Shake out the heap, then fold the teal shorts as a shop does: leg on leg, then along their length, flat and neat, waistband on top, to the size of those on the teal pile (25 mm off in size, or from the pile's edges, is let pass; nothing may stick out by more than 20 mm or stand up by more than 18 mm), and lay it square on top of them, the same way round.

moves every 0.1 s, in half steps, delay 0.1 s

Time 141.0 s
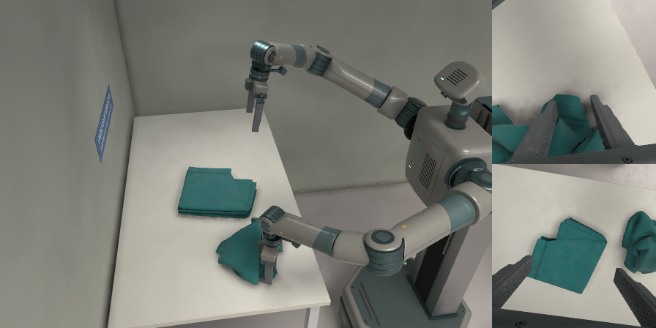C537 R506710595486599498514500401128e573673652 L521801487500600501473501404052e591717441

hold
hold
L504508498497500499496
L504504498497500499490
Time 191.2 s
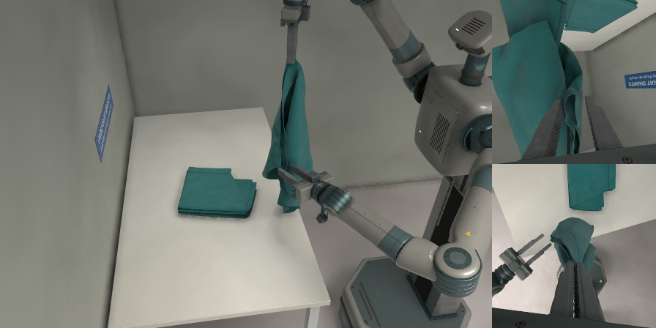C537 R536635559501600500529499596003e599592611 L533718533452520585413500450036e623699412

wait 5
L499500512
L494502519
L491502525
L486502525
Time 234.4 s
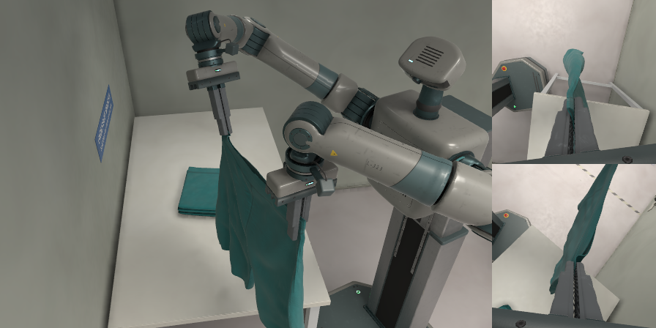C537 R488651484519590461423489437003e506623583 L526664406499600503410500456004e605617376

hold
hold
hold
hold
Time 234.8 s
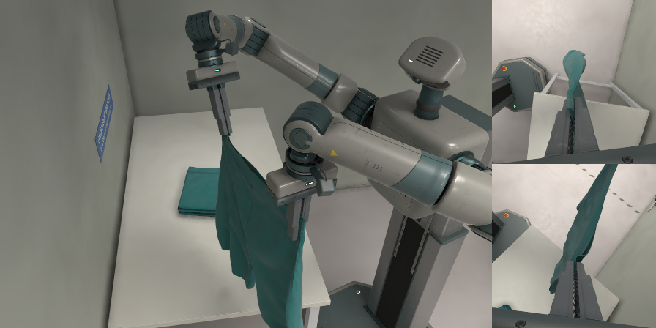C537 R488651484519590461423489437003e506623583 L526664406499600503410500456004e605617376

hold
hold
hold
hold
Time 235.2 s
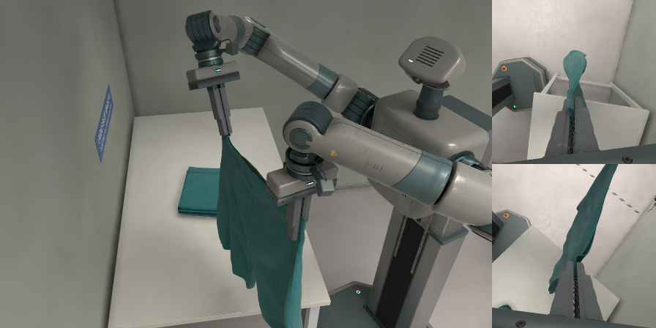C537 R488651484519590461423489437003e506623583 L526664406499600503410500456004e605617376

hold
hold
R499502485503490505500 L521502500498492501500
R496508468503478510500 L536506499498482501500
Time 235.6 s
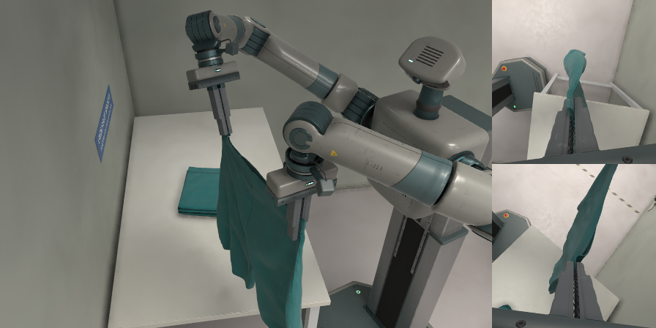C537 R488651484519590461424489437003e506623582 L526664406499600503410500456004e605617375

R493512454504470512500 L549510499496476502500
R494514446505468513500 L555512498496474502500
R493514445505468513500 L556512499496472502500
R492514447504466516500 L556510502498472501500
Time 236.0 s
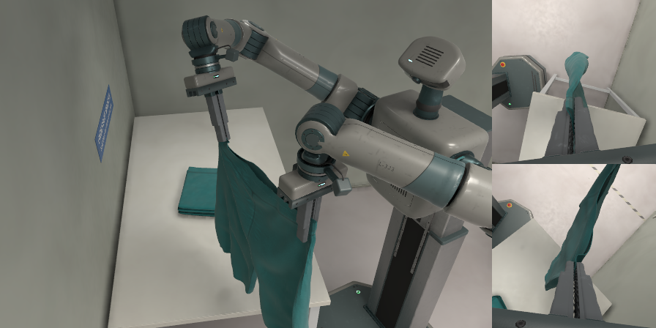C537 R486653478520592465433487427003e504623574 L532665406498600501415498447004e610617373

R491514448503466514500 L556510502498472501500e541494487
R491514450503466514500 L556510502497472499500
R491516448503468514500 L556510502496472500500
R491516448503468514500 L556510502496474500500
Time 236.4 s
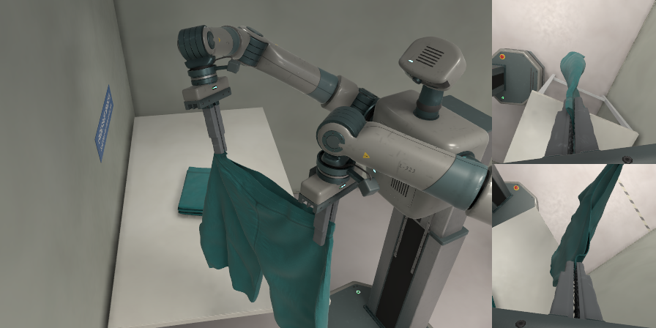C537 R485656469519594471450484415003e503623562 L540668406497600499425497434004e618616370

R489514449503466514500 L556510502496474502500
R491514450503466514500 L554510503496474502500
R492516452501466515500 L544514510498472501500
R493520454500468516500 L535518520498472501500
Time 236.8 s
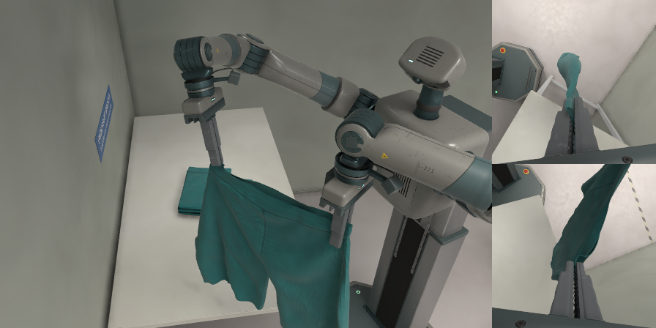C537 R483659460517596476468482407003e504624550 L549670406496600496436494423004e625616368

R494522455499468514500 L529520525498474501500e509490504
R493522458496468514500 L527522529496474500500
R496524459496468514500 L525522530496474500500
R496522459496468514500 L525524530498474501500
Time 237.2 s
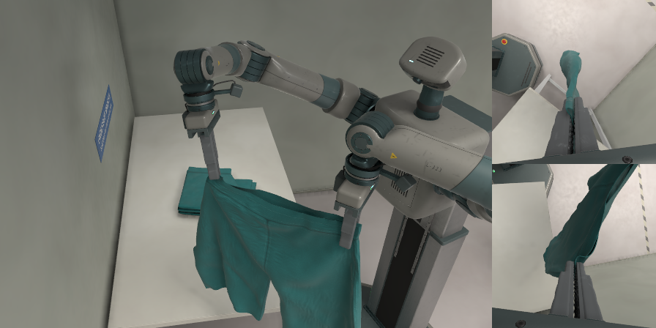C537 R481663451513597479490480403003e504626539 L555674409496600493450492414004e629614368

R497522456497468515500 L524522528498474501500
R496522454496468514500e510510451 L526522527498474501500
R496522454496468514500e510510451 L526522527498474501500
R495522457496470514500e509514452 L526524527498474501500
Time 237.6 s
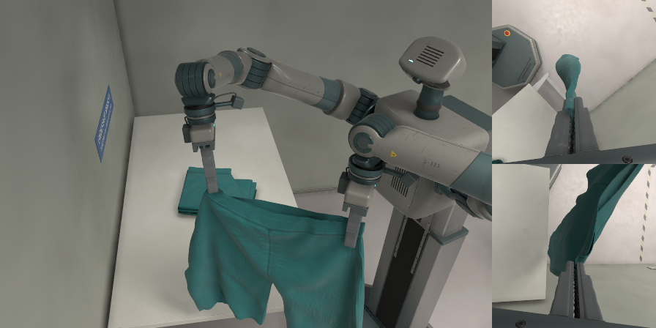C537 R481667444510597479507478403003e505628534 L558678413497600492462491408004e629613369

R495522457497470515500 L525524530496474502500
R497522456497468515500 L525524530496474502500
R495522457497468515500 L525522530496474502500
R496524459496468514500 L524524528498474501500
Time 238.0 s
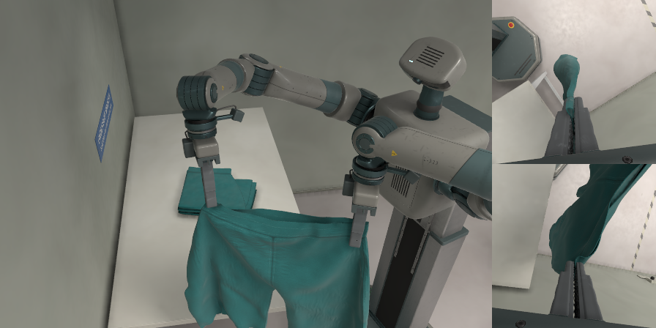C537 R480671436506598479526478406003e506630527 L562682417497599489476489404004e629611371

R490536469497474511500 L511536528498478501500e476488515
R484550479497480506500 L495550530500482500500e459494517
R476562490497484506500 L483562532499486498500
R474568494496484505500 L478566535499488498500
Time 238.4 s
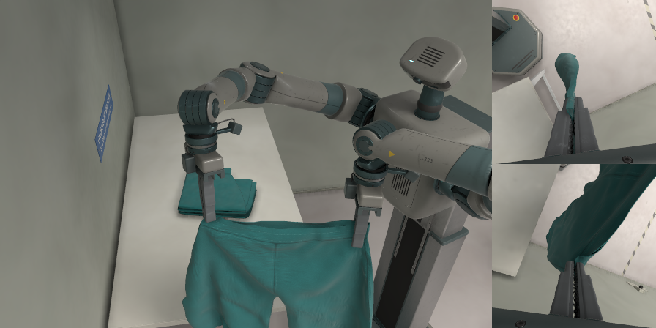C537 R478676430504598478542479412003e507633521 L564688421498599488489488401004e627608373

R475566495496484505500 L476568536500488500500
R477566494497484504500 L477566533498488501500
R478564493498486505500 L479566532498486501500
R478566493498486505500 L479566532498486501500e431512523
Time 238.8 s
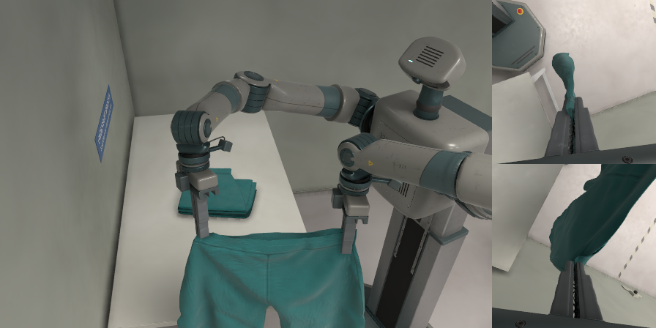C537 R474688429504597477550478416003e504640521 L559699426500599487496487401004e617609376

R478566493497486506500 L477568533500488500500e431514523
R477566494496486505500 L477568533501488502500
R477566494496484505500 L477568533501488502500
R478566493497484504500 L477566533498488501500
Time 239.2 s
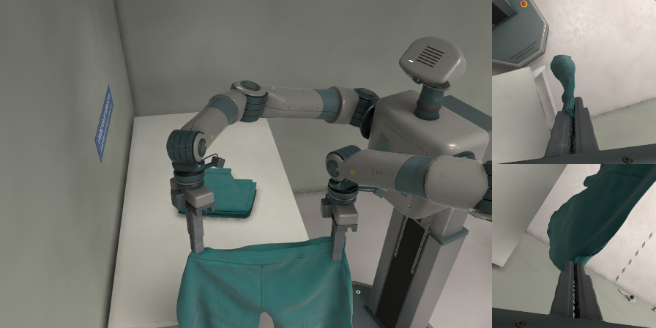C537 R470699427504597476557478421003e502647521 L556710431501599487504487401004e606611380

R477566492497484504500 L477568533498488501500
R478566493497486504500 L476568531498488501500
R479572502 L479574529e433534527
R481576510497496504500 L482578526e435540523
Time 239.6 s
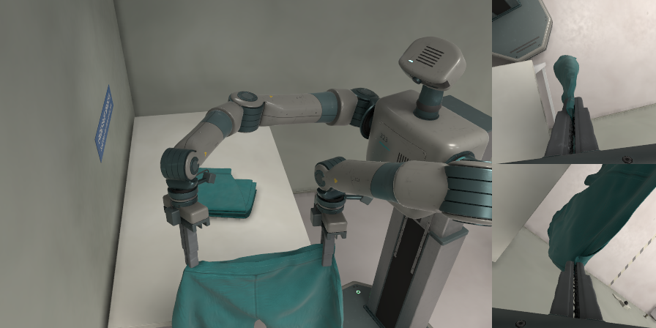C537 R466711425505597475565478427003e501655518 L551722435502599486511486402004e594615385

R483582518 L483582523501498502500e436546521
R484582520 L483582523e437552518
R484584522 L484584522e437556518
R484582520 L484584522e440558519
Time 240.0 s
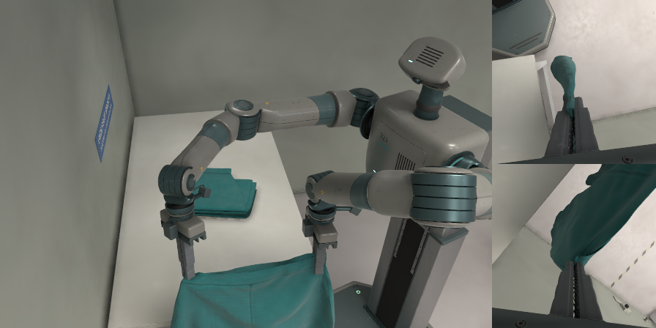C537 R463724427504597474566478428003e498662521 L548735439502599486513486402004e584621388

R484582520 L485584519e442562519
R485582519 L485586519e444568519
R484582520 L485586519e449588502
R484582522 L484586520e452598499
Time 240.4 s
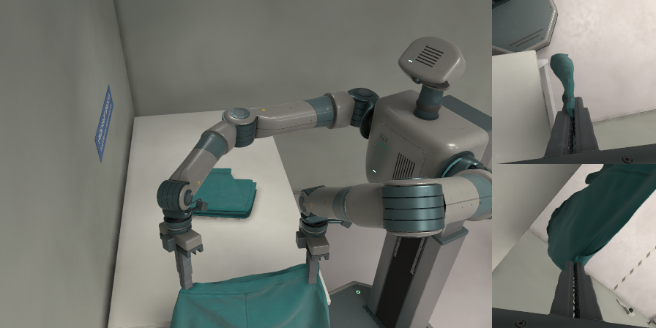C537 R459740430505597474566478428003e496672524 L545751442502599486513486402004e572633392

R484582520 L484584520
R484582522 L484582522
R489574531 L489570526496500500500
R492566540 L494558531491500500500
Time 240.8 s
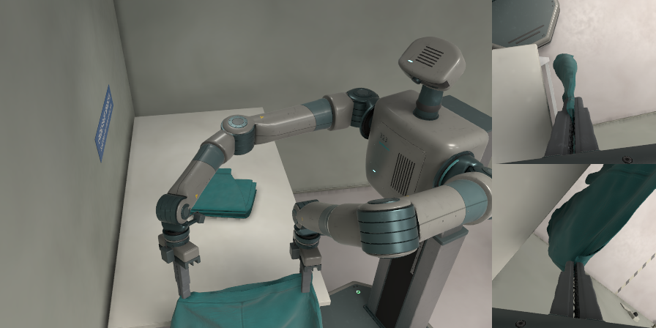C537 R457752433504597474566478428003e496678525 L542763445502599486513486402004e567644393

R494558548 L497546536487500498500
R495556555 L496542539486502499500
R495556555 L496540539486502499500
R497558554e492528536 L495540537486502499500
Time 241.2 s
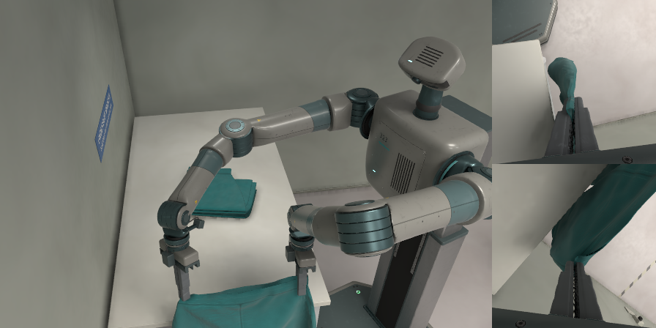C537 R455763440504597474566478428003e494684531 L541772450503598481514480403004e559651401

R496556552 L497538536486500499500
R498556551 L497538536486500499500e463552563
R498556551 L497538536486500499500e469566548
R498556551 L497540538487500500500
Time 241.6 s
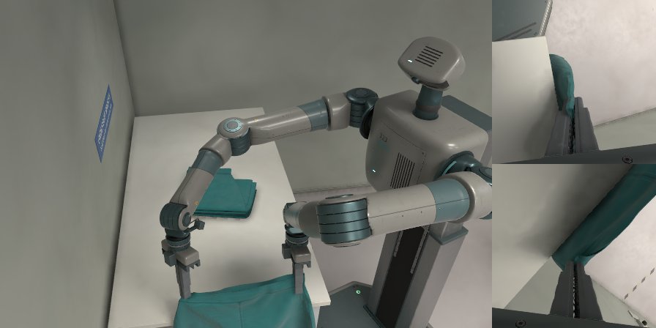C537 R454773449504597474566478428003e493688539 L540779456505596473513472405004e552658413

R495556550 L497540538487500500500
R497554549 L497536536487500500500e477560555
R498536535 L498524526e486550537
hold
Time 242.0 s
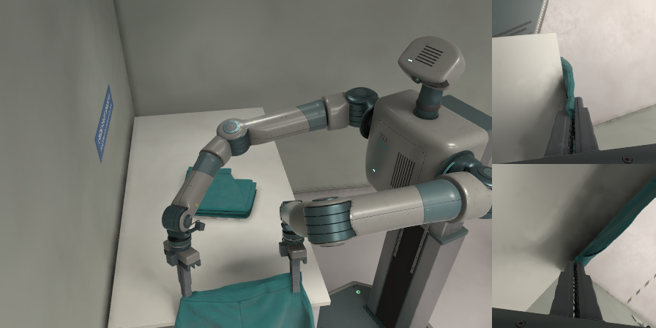C537 R453784458504597474566478428003e492694546 L539787463505593464513464408004e546670423

L502502504498500501500
R503498501
hold
hold
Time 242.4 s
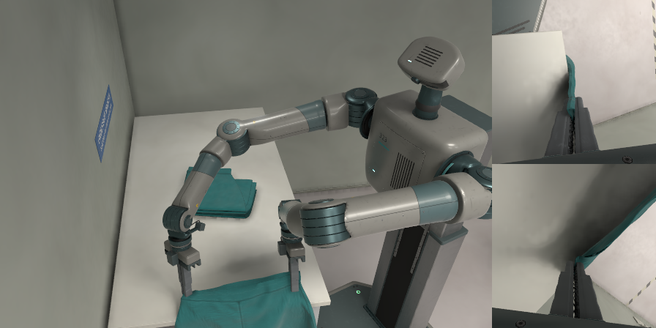C537 R453785459504597474566478428003e492694547 L539788464506593463513463408004e546672424

hold
hold
hold
B498493500
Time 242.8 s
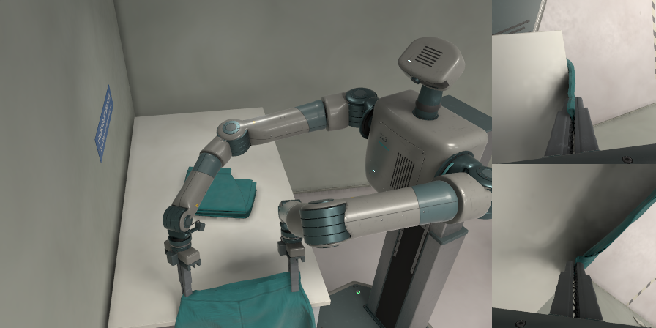C537 R453785459504597474566478428003e492694547 L538788464505593463513463408004e546672424

B494482500
B490469500
B486458500
B483449500
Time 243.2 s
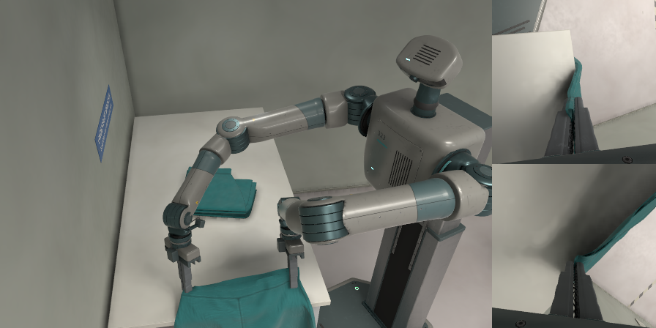C537 R452786465504597475566479428003e491694554 L538788470505593464513463408004e545671431

B481444499
B481442499
B481442500
B482445500
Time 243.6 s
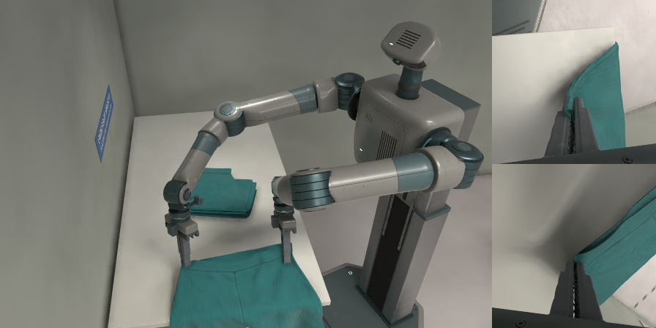C537 R449785492504596474566478428003e488694580 L534788496505593463513463408004e542671456

B484452500
B487460500
B490471500
B494483499
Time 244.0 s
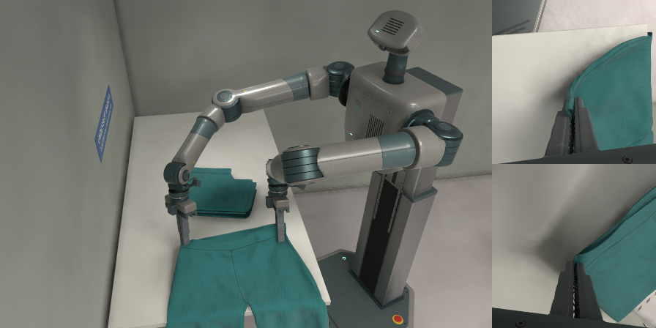C537 R445785515504596474566478428003e485695602 L531788519505593463513462408004e539671478

hold
hold
hold
hold
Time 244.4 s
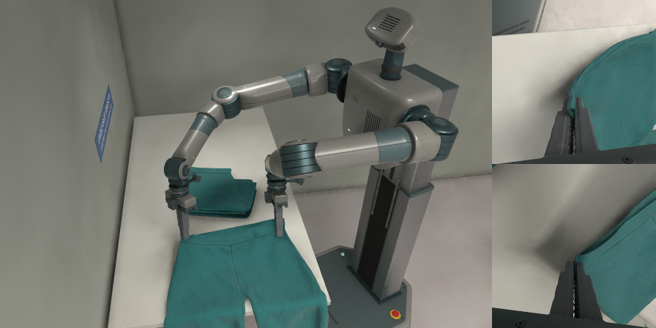C537 R445785519504597474566478428003e484695606 L531788523505593463512463408004e538671483

hold
hold
hold
hold
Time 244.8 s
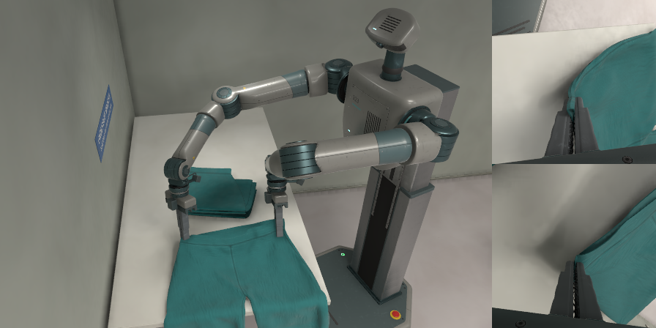C537 R445785519504597474566478428003e484694607 L531788523505593463512463408004e538671483

hold
R503496501500500500500
hold
hold
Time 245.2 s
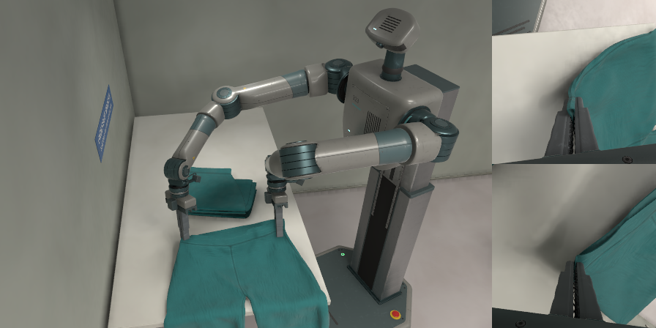C537 R445785519504597474566478428003e484694607 L531788523505593463513463408004e538671483

hold
hold
hold
hold
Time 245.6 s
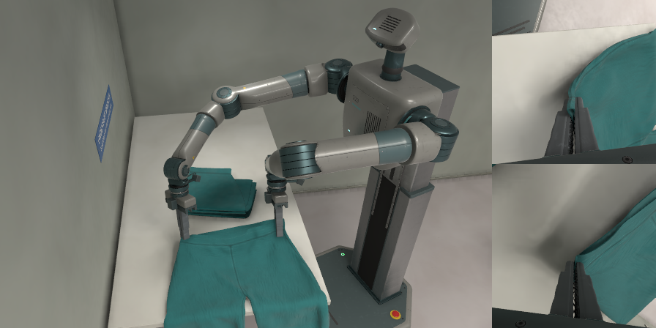C537 R445785519504596474566478428003e484694607 L531788523505593463512463408004e538671483

hold
hold
hold
hold
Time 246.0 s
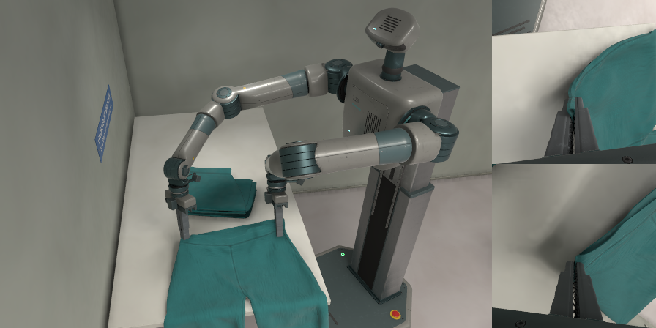C537 R445785519504596474566478428003e484694607 L531788523505593463512463408004e538671483

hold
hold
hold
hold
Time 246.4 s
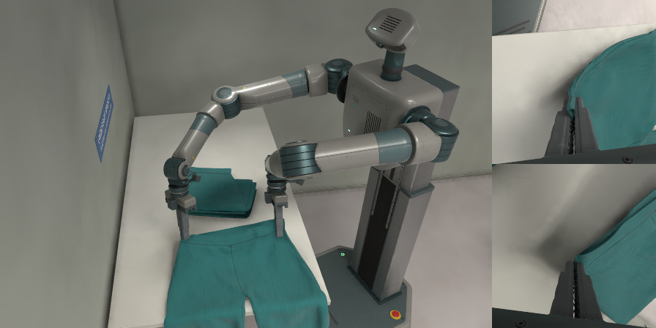C537 R445785519504596474566478428003e484694607 L531788523505593463512463408004e538671483

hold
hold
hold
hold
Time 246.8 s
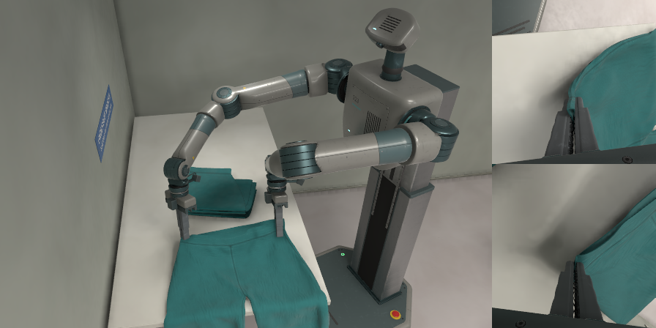C537 R445785519504596474566478428003e484694607 L531788523505593463512463408004e538671483

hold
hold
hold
R501504515 L500504516e499526498
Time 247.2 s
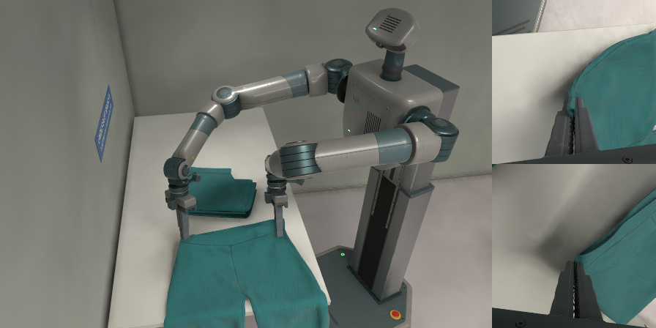C537 R445785519504596474566478428003e484694607 L531788523505593463512463408004e538671483

R496512531 L496512531e498548508
R494520544 L494518544e495552516
R492524549 L493520547e494546526
R493524551501500502500 L492518549e495550525
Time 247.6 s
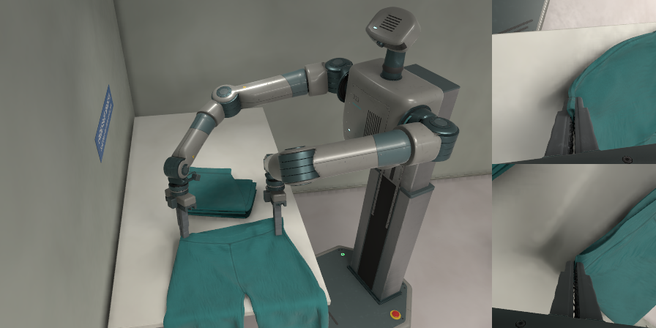C537 R444788524504596474566478428003e484695610 L530790528506593463513463408004e538677484

R493522551 L492516549e498560526
R495522550 L494520548494500501500e499570532
R495526550 L494522548489500501500e499576546
R494526548 L495522550487500500500e501580556
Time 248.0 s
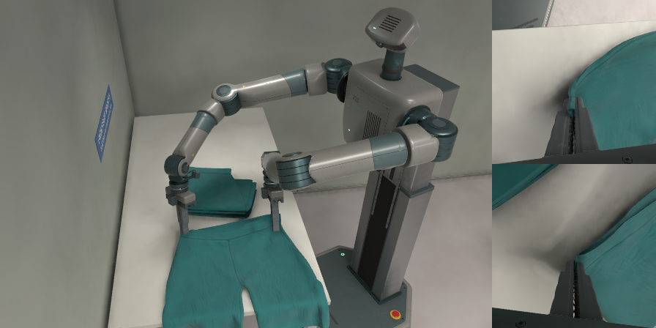C537 R443792532504597474566478428003e484697616 L528793536506592461513461409004e537686489

R493526551 L495520550486500499500e502574563
R495524550 L495520550484500500500e503566573
R496524548 L496520548484500500500e501546579
R497514533 L498514535e501528561
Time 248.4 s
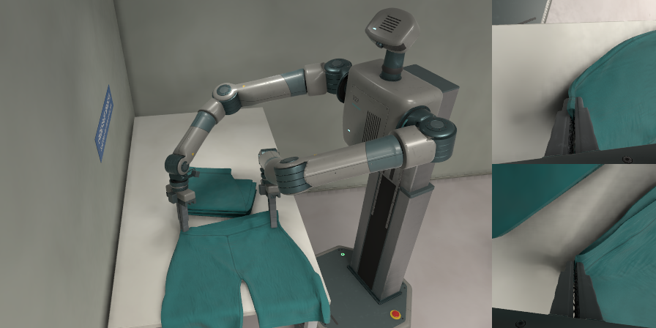C537 R441797540504597474566478428003e484699622 L526797544507588454512453412004e537698499

R500508518
hold
hold
hold
